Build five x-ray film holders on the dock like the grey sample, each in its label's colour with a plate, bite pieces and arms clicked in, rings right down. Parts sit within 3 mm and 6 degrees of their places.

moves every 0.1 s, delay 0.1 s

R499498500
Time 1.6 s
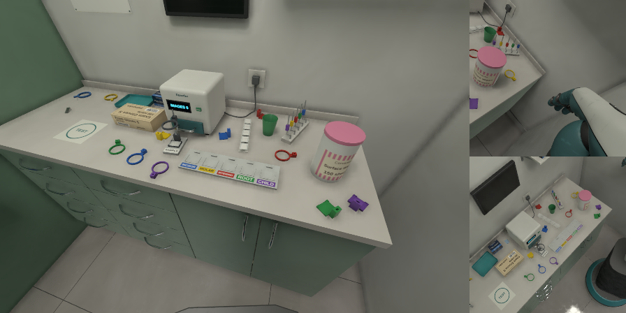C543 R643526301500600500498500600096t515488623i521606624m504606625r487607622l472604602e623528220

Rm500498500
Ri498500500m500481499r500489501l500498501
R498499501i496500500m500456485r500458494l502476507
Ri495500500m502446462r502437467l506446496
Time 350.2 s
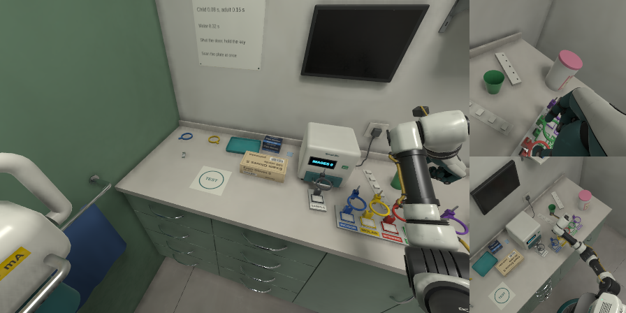C540 R645604352499598521599504488024t515520624i515574625m507543574r490540566l479540559e596599280

hold
hold
hold
hold
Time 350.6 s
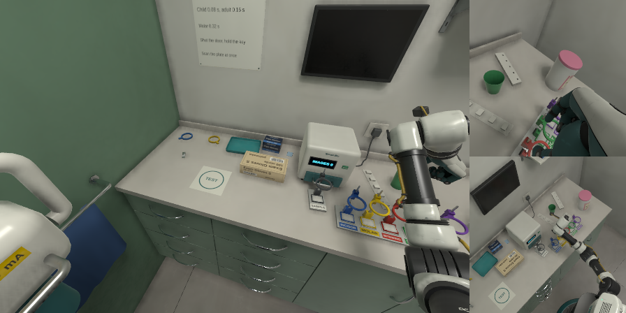C540 R645604352499598521599504488024t515520624i515574625m507543574r490540566l479540559e596599280

hold
hold
hold
hold
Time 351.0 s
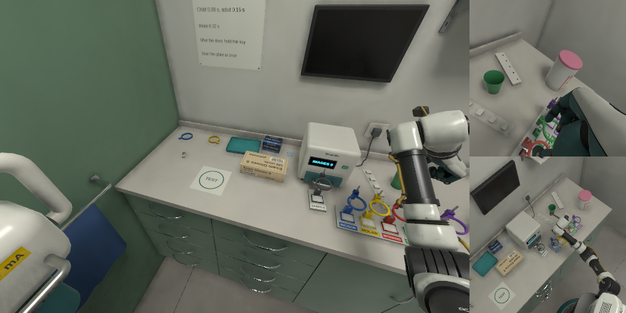C540 R645604352499598521599504488024t515520624i515574625m507543574r490540566l479540559e596599280

done
